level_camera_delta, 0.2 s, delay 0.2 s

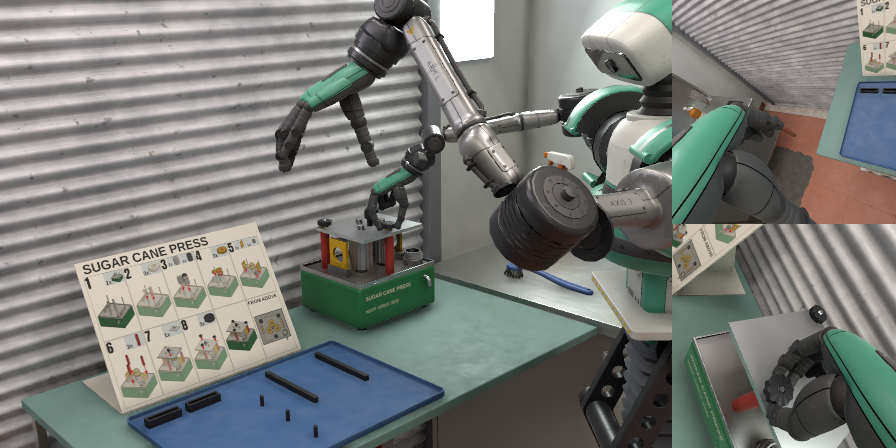R 103 510 1845, 1 100 0, -98 1 20, 24, tips 13 27 124, 23 67 125, 5 64 125, -9 40 59, -21 40 53. L -17 213 1114, 0 100 0, 100 0 -7, 96, tips 15 12 123, 21 -106 124, 4 -106 125, -13 -107 122, -28 -104 102. Base. Camera 739, -1 26 96, 100 4 0

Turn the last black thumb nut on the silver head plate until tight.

R498499498500512501504t500499500i500503500m500502501r500500501l500500501 L500500499500500500500 B500500500
